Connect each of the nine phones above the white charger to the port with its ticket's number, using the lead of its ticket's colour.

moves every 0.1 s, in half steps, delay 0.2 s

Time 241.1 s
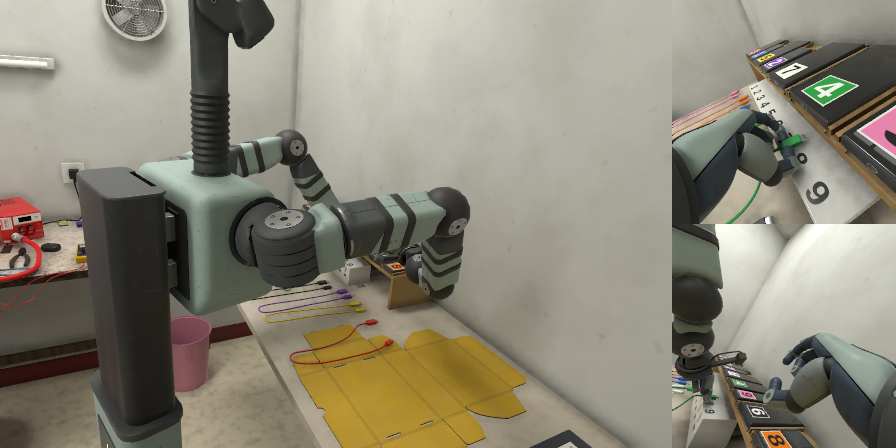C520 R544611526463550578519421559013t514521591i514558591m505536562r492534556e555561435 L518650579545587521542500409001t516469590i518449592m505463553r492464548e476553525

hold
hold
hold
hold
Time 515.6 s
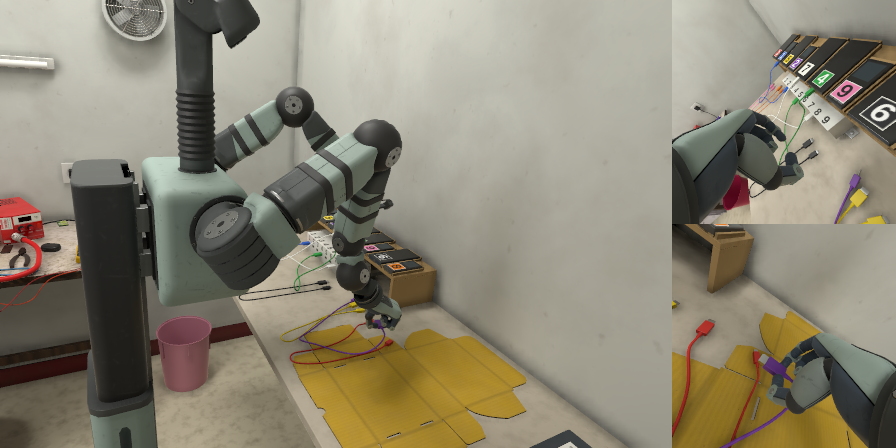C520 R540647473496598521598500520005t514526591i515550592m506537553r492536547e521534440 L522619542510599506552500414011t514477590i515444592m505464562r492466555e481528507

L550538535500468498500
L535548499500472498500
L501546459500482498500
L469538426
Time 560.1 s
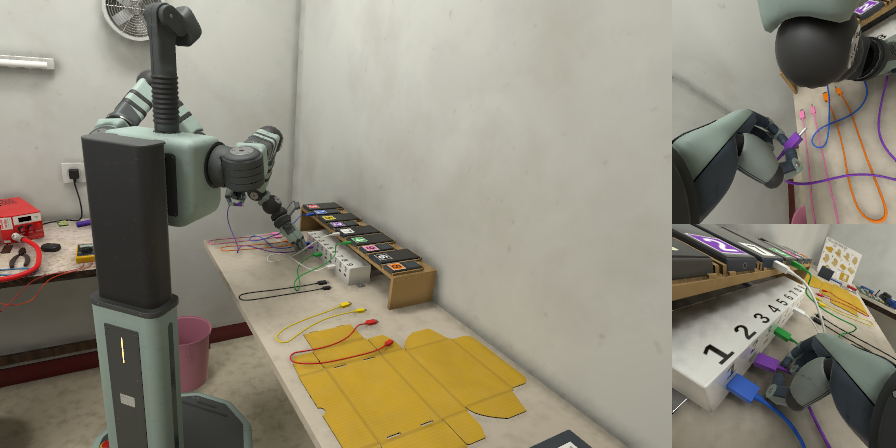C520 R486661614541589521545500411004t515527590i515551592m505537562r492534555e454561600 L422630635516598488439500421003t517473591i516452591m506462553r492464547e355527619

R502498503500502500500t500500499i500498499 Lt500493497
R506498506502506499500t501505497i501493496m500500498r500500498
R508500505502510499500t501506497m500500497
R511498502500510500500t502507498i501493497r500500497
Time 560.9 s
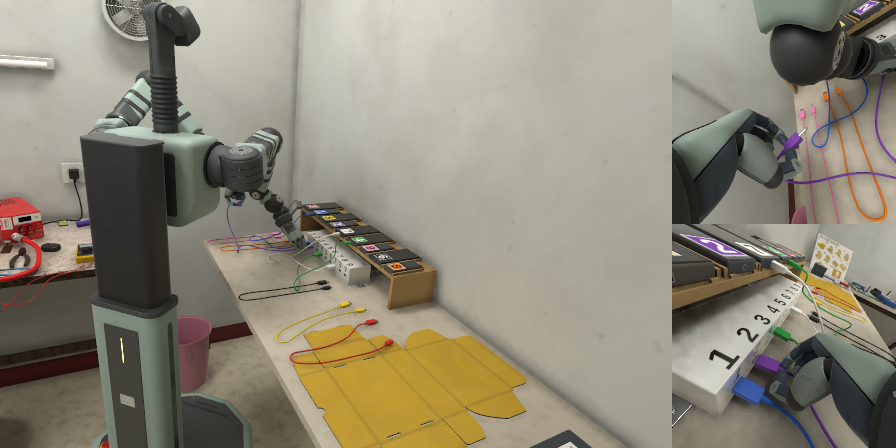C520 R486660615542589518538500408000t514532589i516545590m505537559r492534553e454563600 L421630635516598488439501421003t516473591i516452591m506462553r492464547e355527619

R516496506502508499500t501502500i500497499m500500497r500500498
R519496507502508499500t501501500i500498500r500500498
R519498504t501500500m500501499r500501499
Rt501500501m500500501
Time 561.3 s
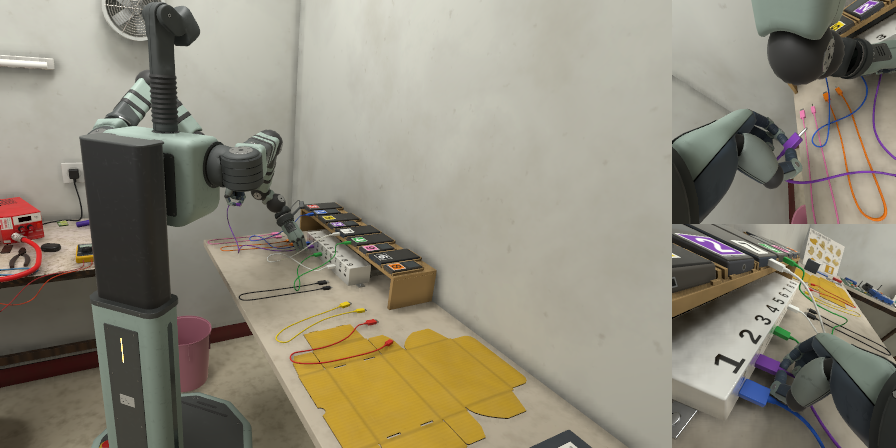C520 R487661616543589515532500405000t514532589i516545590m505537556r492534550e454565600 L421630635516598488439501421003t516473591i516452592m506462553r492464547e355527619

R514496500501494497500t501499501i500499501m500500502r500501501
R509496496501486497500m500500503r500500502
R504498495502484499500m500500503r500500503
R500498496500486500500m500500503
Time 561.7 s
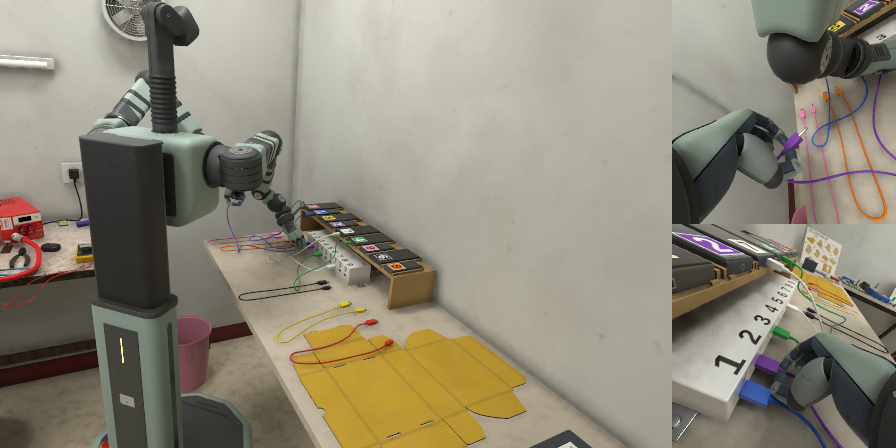C520 R487661615544589515532500405000t513531590i516545591m505537556r492535549e454565600 L421630635516598488439501421003t516473591i516452592m506462553r492464547e355527619

R500498496500492500500r500499502
R500498496501496502500m500500502
hold
R500498496500500500500r500500501
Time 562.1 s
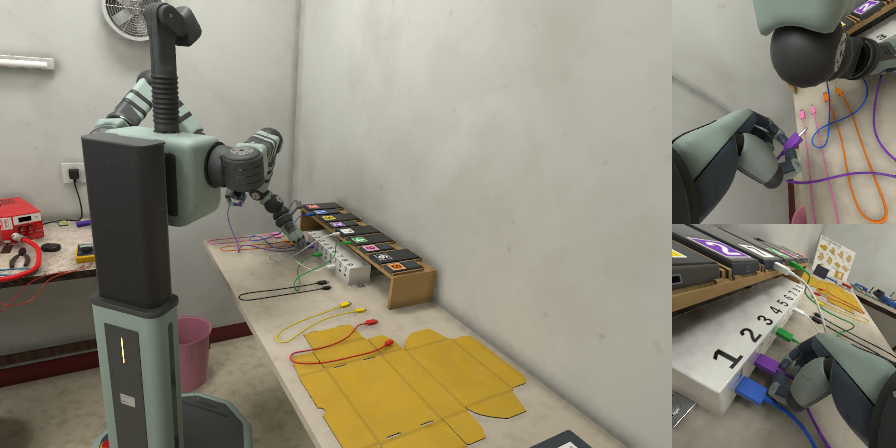C520 R487660615543588519541500409000t514530590i516545592m505537559r492535552e454563600 L422630635516598488439500421003t516473591i516452592m506462553r492464547e355527619

Rm500500501
R501500497
hold
hold
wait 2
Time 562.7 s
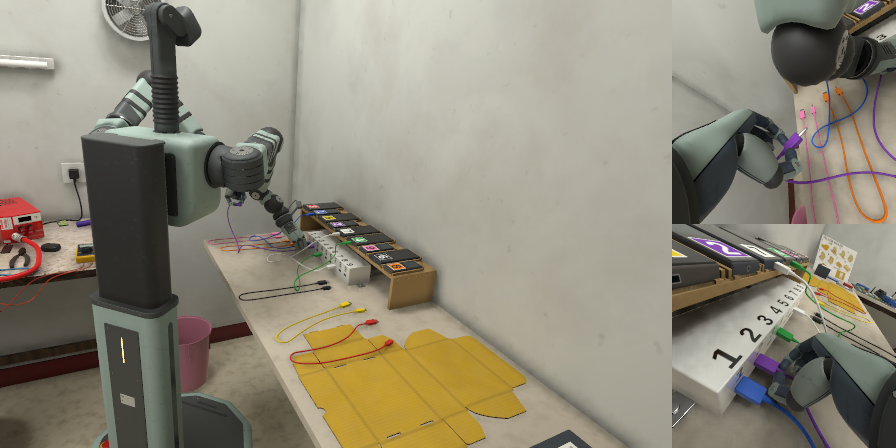C520 R487660615542589519541500409000t514529590i516545592m505536560r492534554e454562600 L422630635516598488439500421003t516473591i516452592m506462553r492464547e355527619

hold
hold
hold
Rr500500501
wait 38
Lt501493496i501506497
hold
hold
Rt501500500i500501500m500500501
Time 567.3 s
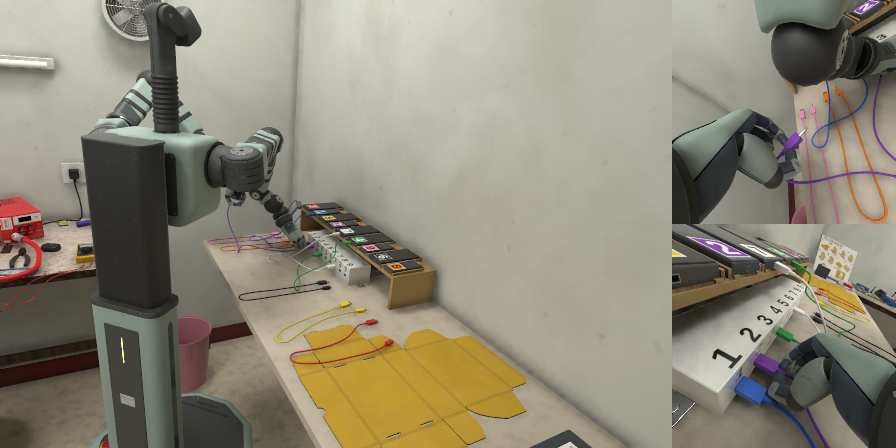C520 R487660615542589519541500409000t514529590i516545592m505536560r492534555e454562600 L422630635516598488439500421003t516473590i516452592m506462553r492464547e355527619

Rt500497500i499506500
Rt500494501i499510500m500500502r500500501
Rt500494500i499509500
Ri499506500
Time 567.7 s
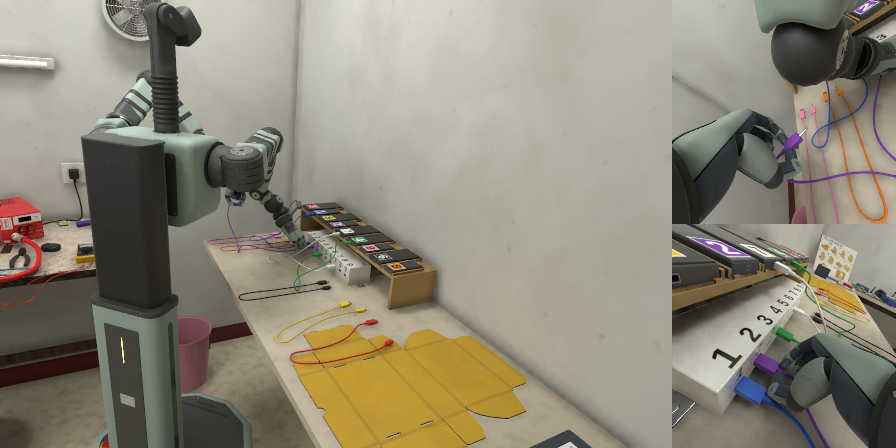C520 R487660615542589519541500409000t514529590i516547592m505536561r492534555e454562600 L422630635516598488439500421003t516473590i516452592m506462553r492464547e355527619

hold
Rt500497500
hold
R495488496t500497501
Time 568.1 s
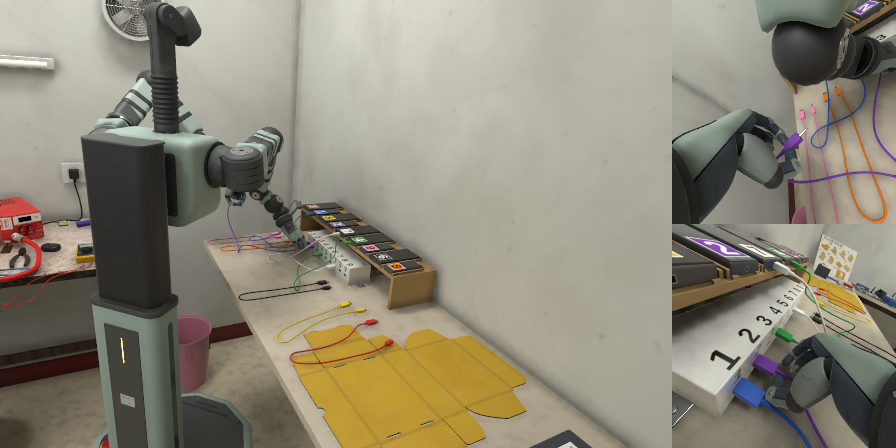C520 R487660615542589520541500409009t514524590i514556592m505536562r492534555e454562600 L422630635516598488439500421003t516473590i516452592m506462553r492464547e355527619

R489474490t500497501
R487454484t500499501
R491434479t500501500
R496424479500494500500
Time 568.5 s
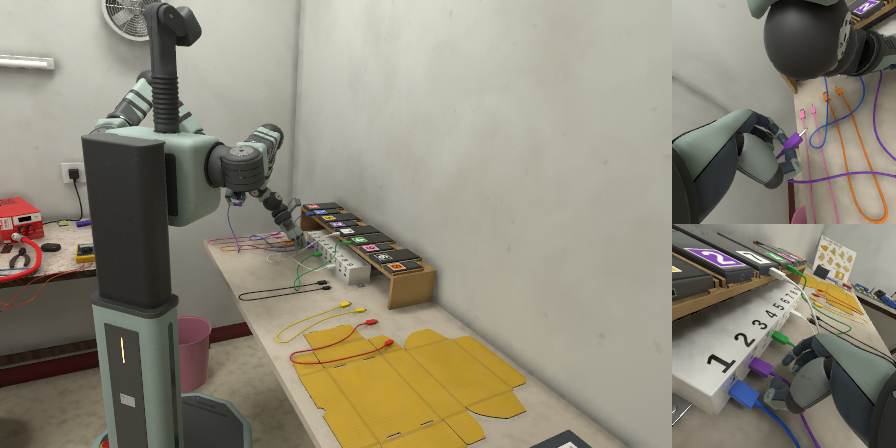C520 R486658614542589520542500409011t514522591i514556592m505536562r492534555e454559599 L422630635516598488439500421003t516473590i516452592m506462553r492464547e355527619

R498428478500486500500
R498438482500478500500
R496448491500470500500t500499500i500501500
R493456500500466500500t500498500i500502500
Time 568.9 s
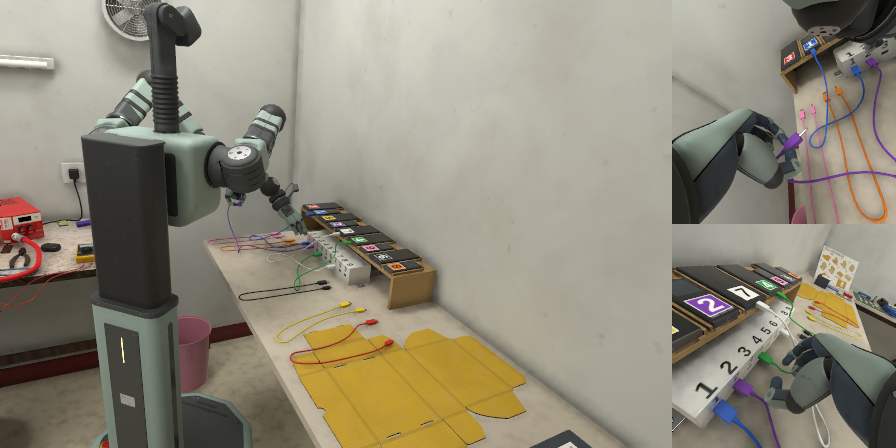C520 R484641610541588523548501412011t514523591i514556592m505536563r492534555e456544595 L422630635516598488439500421003t516473590i516452592m506462553r492464547e355527619

R490458507502464499500
R489462512501464497500
R485466517499464498500
R484470523500464500500
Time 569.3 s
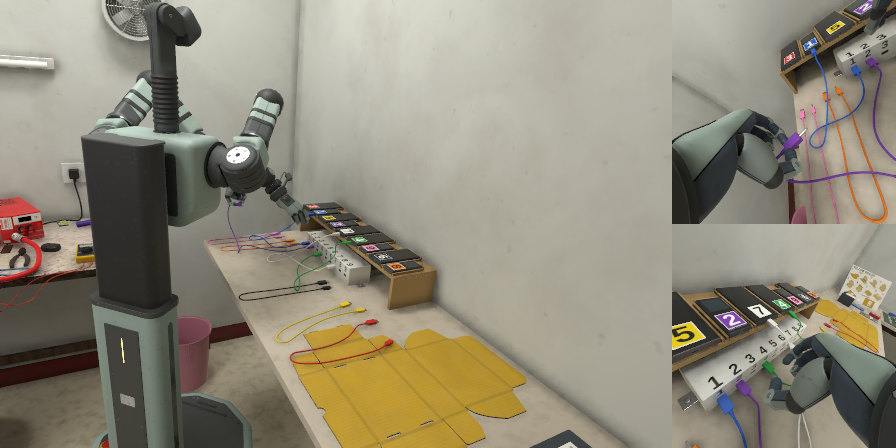C520 R483633611535588532567501426013t514521591i514558592m505536563r492534555e454533590 L422630635516598488439500421003t516473590i516452592m506462553r492464547e355527619

R484472527503464501500
R483476530503464501500
R482480531500464500500
R480482532500466500500
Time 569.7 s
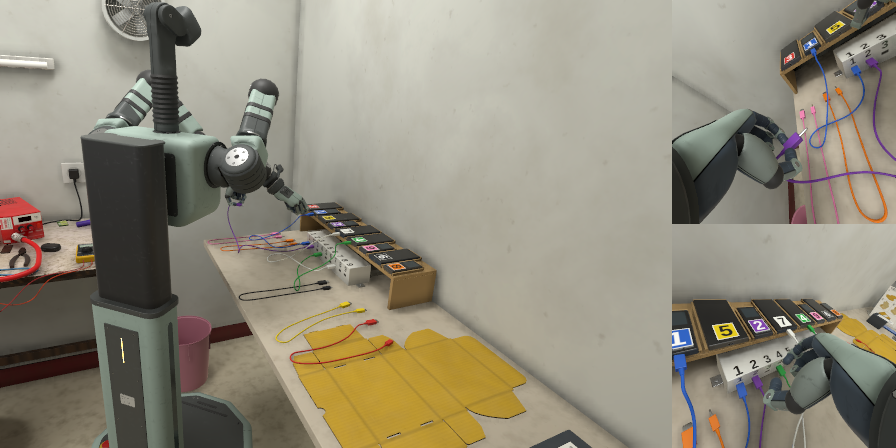C520 R479625617524588542587501450014t514521591i514558592m505536563r492534555e451526586 L422630635516598488439500421003t516473590i516452592m506462553r492464547e355527619

R480484532502466499500
R483484532502464499500
R483484532503464501500
R483482532501464502500
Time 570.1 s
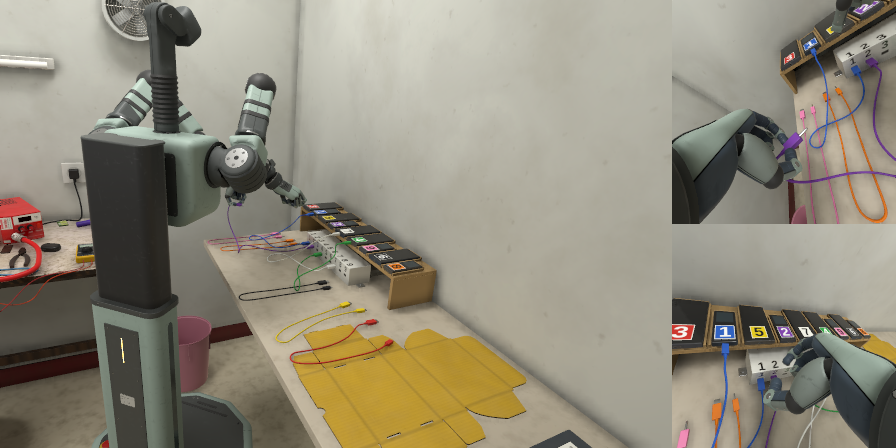C520 R474621625512587547597500475014t514521591i514558592m505536563r492534555e449522583 L422630635516598488439500421003t516473590i516452592m506462553r492464547e355527619

R483484532501464502500
R481484534503464501500
R481484534502464499500
R481484534500466500500
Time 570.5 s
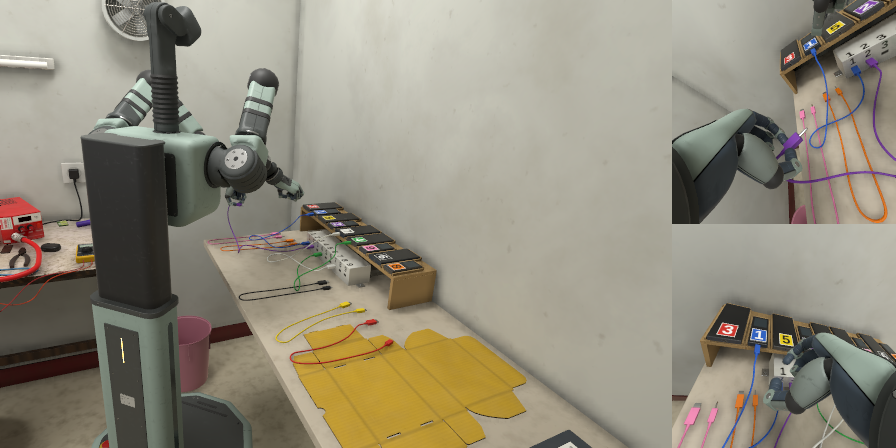C520 R470618632500587549600501499014t514521591i514558592m505536563r492534555e451519580 L422630635516598488439500421003t516473590i516452592m506462553r492464547e355527619

R482484531501468502500
R489488519503476501500
R497494507
hold
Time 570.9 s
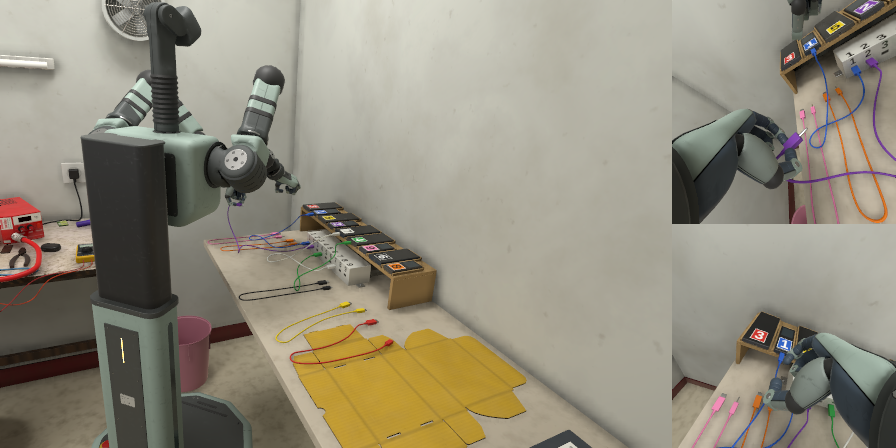C520 R466615639487587548597500525014t514521591i514558592m505536563r492534555e456516577 L422630635516598488439500421003t516473590i516452592m506462553r492464547e355527619

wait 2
R499500498
B500499498
B499495490
B496489477
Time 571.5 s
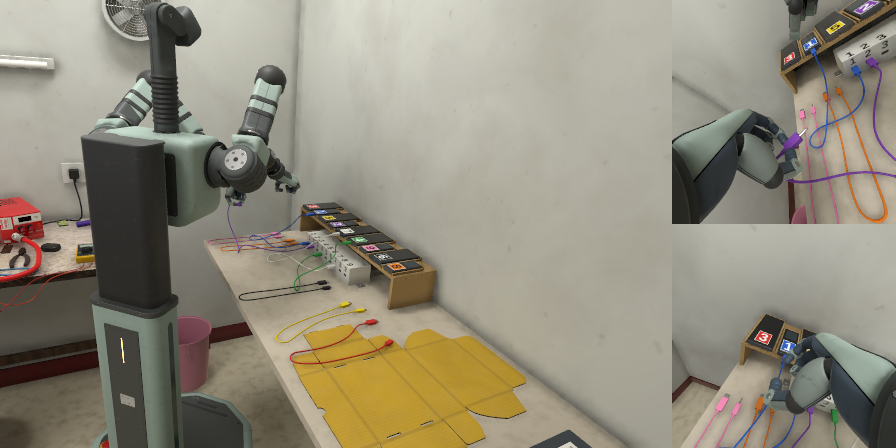C520 R465614641485586548596500529014t514521591i514558592m505536563r492534555e457516577 L422630635516598488439500421003t516473590i516452592m506462553r492464547e355527619

B494482463
B492475451
B490470441
B488467433
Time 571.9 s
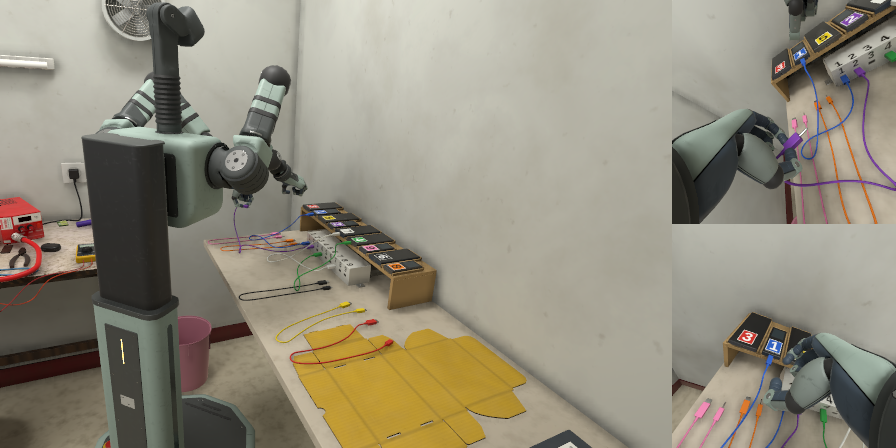C520 R475614633489587549597500523014t514521591i514558592m505536563r492534555e464516570 L432630630515598487434500425003t516473590i516452592m506462553r492464547e365527618

B487465429
R494496497500500500500 B487464428
B487465430
B488468434
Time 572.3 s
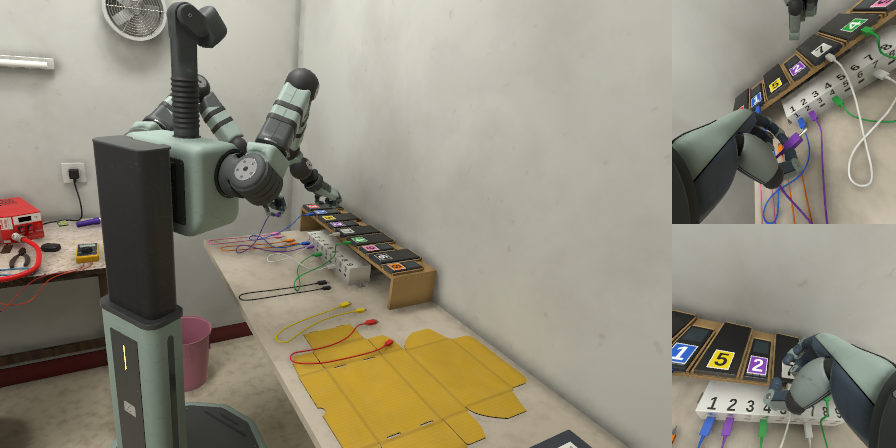C520 R504615609497586550600500506014t514521591i514558592m505536563r492534555e482516545 L460630613512598485422500438003t516473590i516452592m506462553r492464547e396527612

B490472442
B492477452
B494482465
B497489478
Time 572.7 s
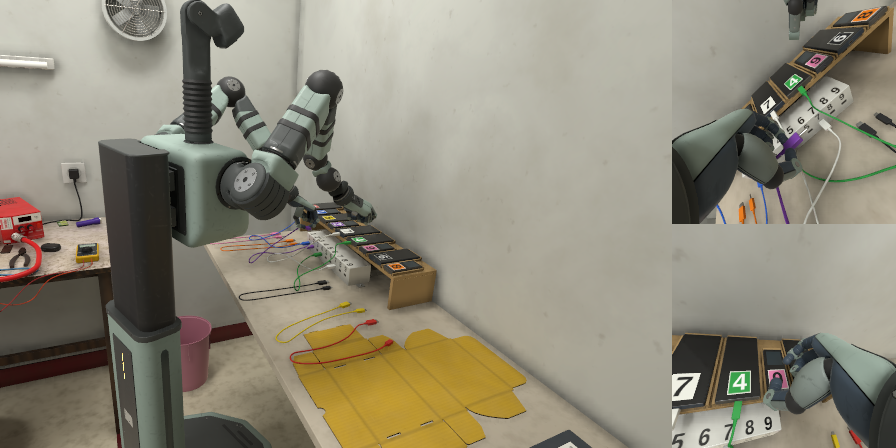C520 R533614569508586550599500483014t514521591i514558592m505536563r492534555e496516516 L491630583509598483410500457003t516473590i516452592m506462553r492464547e425527600

hold
hold
hold
hold
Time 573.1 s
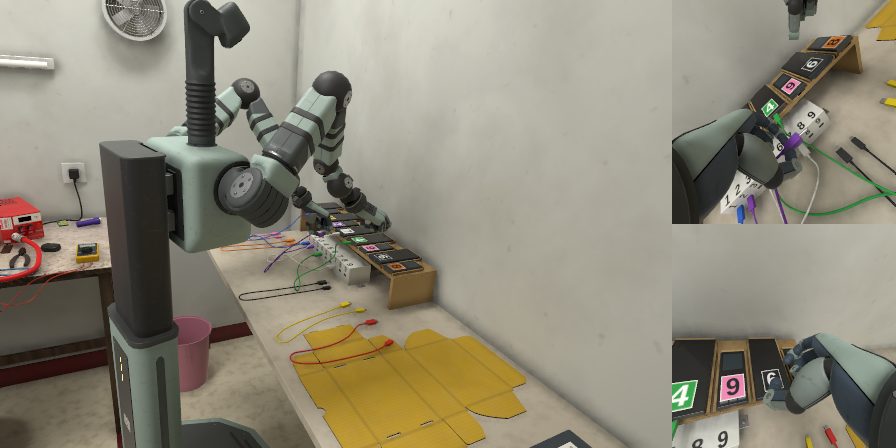C520 R540614555512586549597500476014t514521591i514558592m505536563r492534555e500516505 L500630572507598482407500464003t516473590i516452592m506462553r492464547e435527594

hold
R502498492500498500500 L500496496500498500500
R505500489500488500500 L495488506502486501500
R510500485500476500500 L490480515502472501500t501494497i500505497
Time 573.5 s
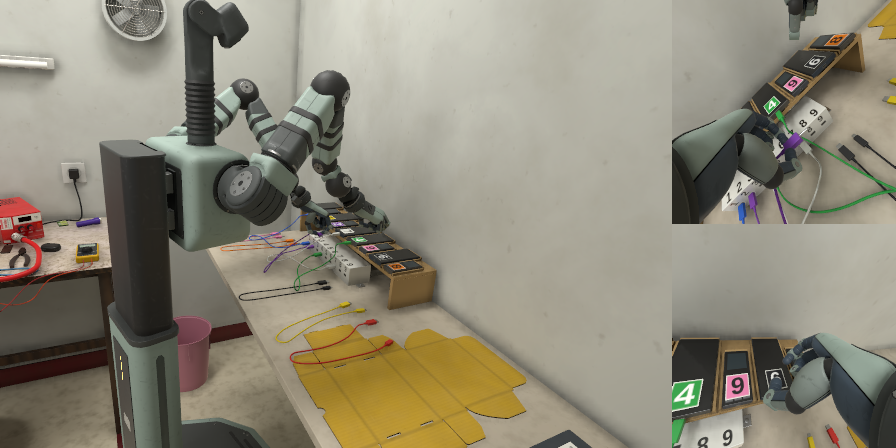C520 R539614556512587549597500476014t514521591i514558592m505536563r492534555e500516506 L499630574508598482407500464003t516473590i516452592m506462553r492464547e434527594

R514500480502468501500 L488474519503464499500t501495498
R516498477502466501500 L488474521504462500500i500505498
R517500475500468500500 L487478522504462502500
R515500478500468500500 L486482524504462502500i501504498
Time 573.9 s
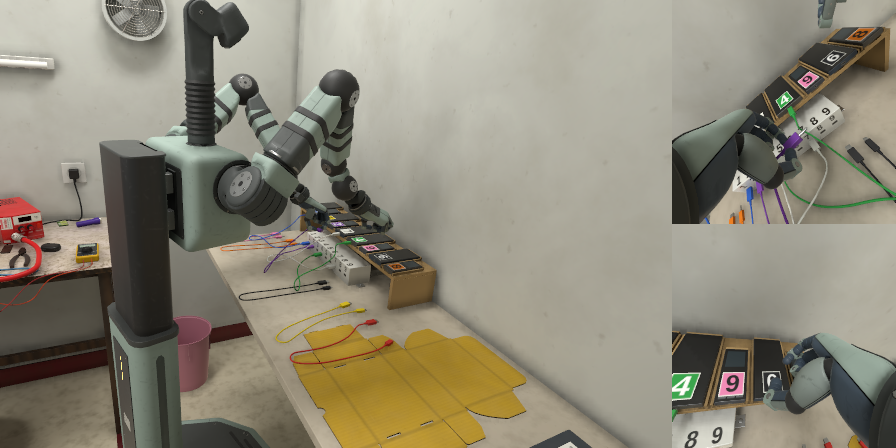C520 R542614554504587550600500491014t514521591i514558592m505536563r492534555e506515498 L498626577511598484415501448003t516473590i516452592m506462553r492464547e434523590

R514500480500466500500 L482486527502462501500
R514498480500466500500 L481486529502462501500
R513498482500466500500 L481488531503464504500t500496498
R513498482500470500500 L481490531503464504500
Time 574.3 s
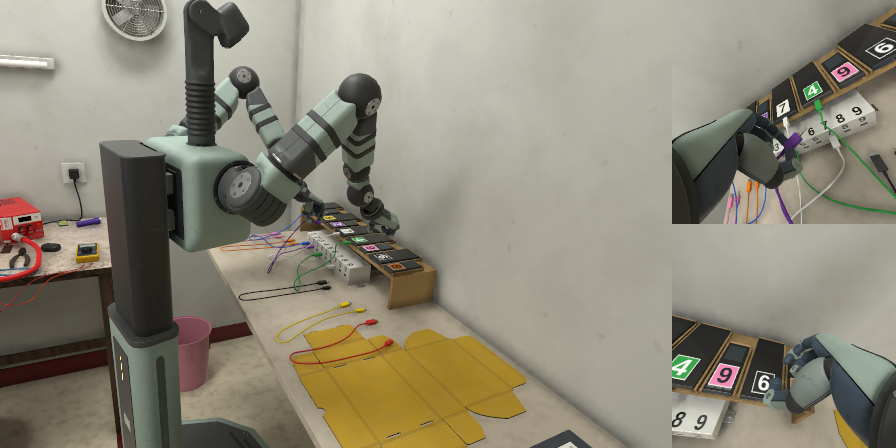C520 R545615549493587550599500513014t514521591i514558592m505536563r492534555e516517481 L496622582513599489431501428003t516473590i515452592m506462553r492464547e436518582

R508498488501480498500 L479494530502462501500
L481494531502462501500
L481494531501462503500
L479494530501462503500
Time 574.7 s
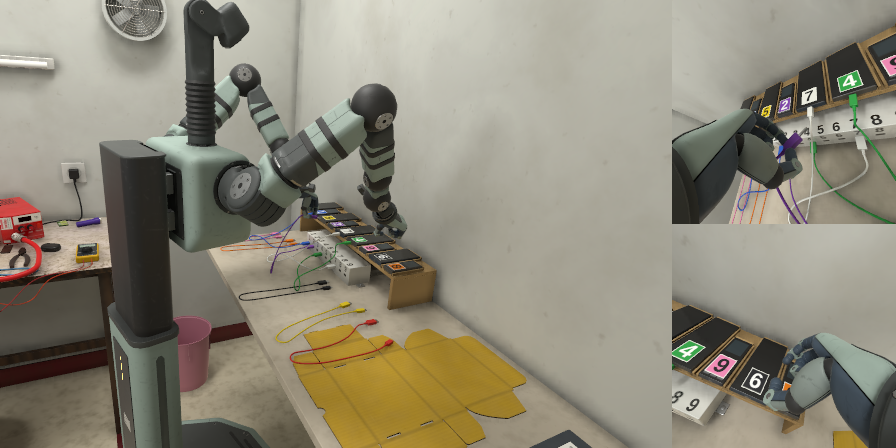C520 R549615545483586547594500535014t514521591i514558592m505536563r492534555e521520468 L492620588514599494453501412003t516473590i516452592m506462553r492464547e438517577

L481496531502464501500
L481498531501464503500
L482500531503462504500
L482502531503462504500
